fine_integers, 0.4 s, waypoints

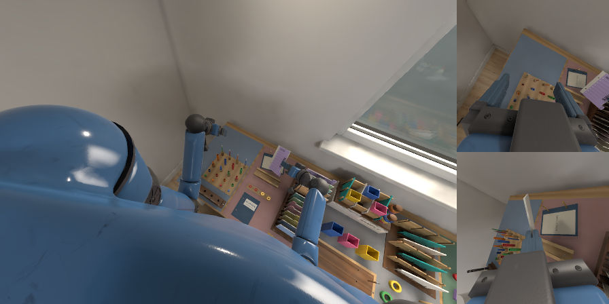R 558 -85 953, 55 61 -57, 36 -79 -50, 2. L 510 300 1084, 57 0 -82, 13 -99 9, 94. Base. Camera 91 29 1695, 47 22 -86, 43 -90 0
55819,-8520,95308,-23216,-2105,-9044,173,50976,29982,108366,29482,2288,9166,9400,0,0,0

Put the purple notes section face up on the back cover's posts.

59061,-5912,90465,-19804,6713,-10628,11,51019,29982,108364,29480,2286,9164,9400,3,-1,1
